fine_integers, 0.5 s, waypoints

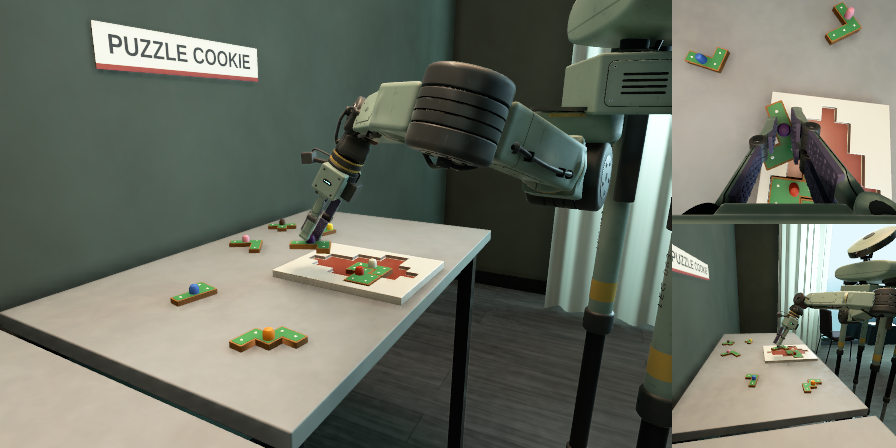R 678 -53 105, 48 -9 -87, -19 -98 -1, 17. Base. Camera 421 811 336, 22 -95 -24, -97 -23 0
67807,-5308,10474,29854,-2888,7786,1691,0,0,0

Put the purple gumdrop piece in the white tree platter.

63717,-14094,8867,27643,-8979,7126,1277,0,-2,0
